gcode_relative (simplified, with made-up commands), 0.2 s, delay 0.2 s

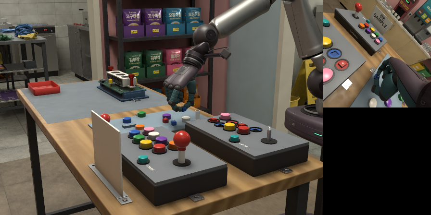R 590 -16 53, 0 0 -100, 94 33 0, 3, tips 18 33 106, 18 59 108, 6 44 67, -10 41 60, -22 41 54. Camera 1038 922 363, -36 -89 -28, -92 38 -1

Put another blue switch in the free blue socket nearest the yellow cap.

G91 G1 X-13.3 Y37.5 Z2.1 A0.4 B-0.1 C-3.6 S3.2
M100 (middle) 0.0 0.4 1.5
M100 (ring) 0.1 -0.1 1.5
M100 (little) -0.4 0.2 1.1
